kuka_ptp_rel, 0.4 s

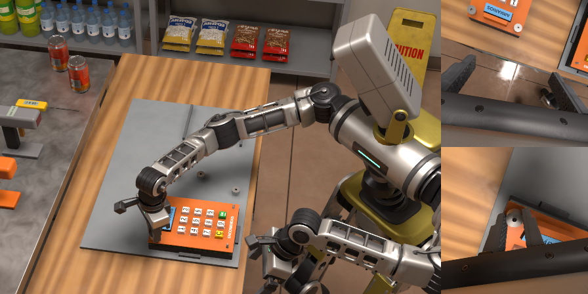R joints 73 29 -57 54 -117 99 27, 586 -285 66, 0 0 -100, -16 -99 0, 24. L joints 108 30 -94 88 -83 72 -160, 540 64 234, 33 -27 -90, -64 -77 0, 110. Torso joints 413. Base. Camera 1146 654 1472, -45 -55 -70, -79 61 3

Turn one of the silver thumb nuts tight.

R: PTP_REL {A1 -2.54, A2 -1.65, A3 6.65, A4 -0.16, A5 -5.72, A6 2.35, A7 47.46}
R: GRIP(13.0)
L: PTP_REL {A1 -0.08, A2 0.03, A3 -0.05, A4 0.09, A5 -0.09, A6 -0.10, A7 0.05}
SET_torso({t1 1.0})
